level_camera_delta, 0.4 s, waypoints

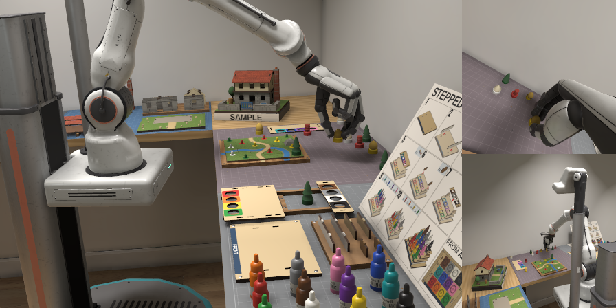R 277 385 1373, 1 100 0, 100 -1 -10, 15, tips 21 47 176, 34 83 178, 9 83 178, -14 58 83, -31 58 75. Base. Camera 464, -2 30 95, 100 5 0

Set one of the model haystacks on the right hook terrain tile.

R415501577500500501485t501509498i499495498m500495498r500502497l500501498 B500500500
